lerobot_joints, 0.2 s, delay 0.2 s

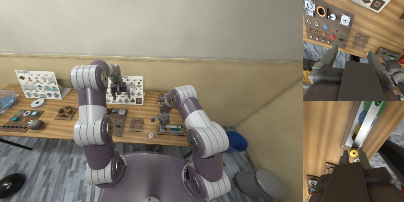R joints -22 37 33 91 0 19 76, 415 -47 95, 0 0 -100, -81 -58 0, 33. L joints 10 31 5 88 0 56 0, 503 268 305, 0 0 -100, 18 -98 0, 94. Torso joints 789. Base. Camera 20 8 861, 64 6 -77, 9 -100 0
{"right_j1.pos": -21.8, "right_j2.pos": 36.6, "right_j3.pos": 33.1, "right_j4.pos": 90.8, "right_j5.pos": -0.1, "right_j6.pos": 19.2, "right_j7.pos": 76.2, "right_grip.pos": 35, "left_j1.pos": 10.1, "left_j2.pos": 31.4, "left_j3.pos": 5.3, "left_j4.pos": 87.8, "left_j5.pos": 0.0, "left_j6.pos": 55.6, "left_j7.pos": 0.0, "left_grip.pos": 100, "t1.pos": 789.3, "forward.pos": 0.0, "left.pos": 0.0, "turn_left.pos": 0.0}

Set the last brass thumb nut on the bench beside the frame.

{"right_j1.pos": -21.7, "right_j2.pos": 36.5, "right_j3.pos": 33.2, "right_j4.pos": 90.9, "right_j5.pos": 0.0, "right_j6.pos": 19.1, "right_j7.pos": 131.3, "right_grip.pos": 35, "left_j1.pos": 10.1, "left_j2.pos": 31.4, "left_j3.pos": 5.3, "left_j4.pos": 87.8, "left_j5.pos": 0.0, "left_j6.pos": 55.6, "left_j7.pos": 0.0, "left_grip.pos": 100, "t1.pos": 789.3, "forward.pos": 0.2, "left.pos": 0.0, "turn_left.pos": 0.0}
